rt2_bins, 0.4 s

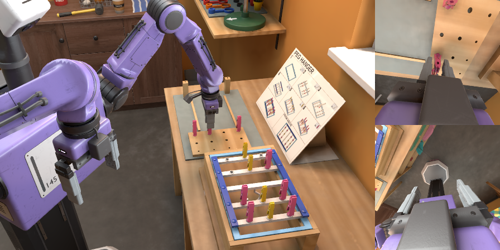R 346 -97 424, 0 0 -100, 0 -100 0, 94. L 246 584 77, 1 0 -100, 62 -79 0, 28. Base. Camera 752 -411 910, -42 68 -60, 86 51 -2

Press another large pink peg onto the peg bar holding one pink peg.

0 128 128 128 128 128 128 0 128 128 128 128 128 128 255 128 128 128
